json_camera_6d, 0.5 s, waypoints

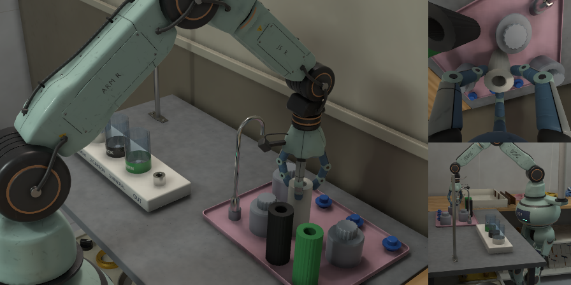R 188 94 1276, 0 88 48, 24 -46 85, 45, tips 0 -32 146, 26 15 147, -26 15 147. Base. Camera 1647, 0 -87 -49
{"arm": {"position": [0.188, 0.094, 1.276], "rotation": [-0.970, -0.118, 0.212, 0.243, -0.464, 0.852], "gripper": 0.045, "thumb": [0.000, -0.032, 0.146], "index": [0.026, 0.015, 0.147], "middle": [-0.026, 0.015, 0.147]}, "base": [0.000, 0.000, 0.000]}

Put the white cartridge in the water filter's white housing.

{"arm": {"position": [0.189, 0.067, 1.263], "rotation": [-0.970, -0.118, 0.212, 0.243, -0.464, 0.852], "gripper": 0.030, "thumb": [0.000, -0.013, 0.140], "index": [0.003, 0.002, 0.136], "middle": [-0.004, 0.003, 0.136]}, "base": [0.000, 0.000, 0.000]}
